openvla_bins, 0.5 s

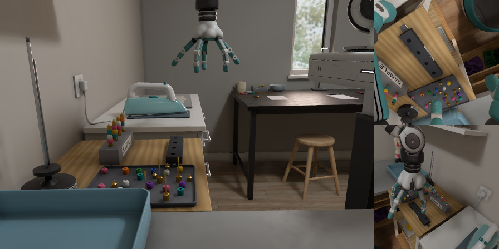R 70 -196 970, 2 97 24, 10 24 -97, 141, tips 0 -78 147, 112 -37 129, 46 64 147, -46 64 147, -112 -37 129. Base. Camera 313, -2 -97 -24

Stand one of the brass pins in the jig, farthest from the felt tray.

118 136 95 129 165 138 172 128 136 128 128 128 128 120 117 128 135 117 128 128 128 128 128 128 128
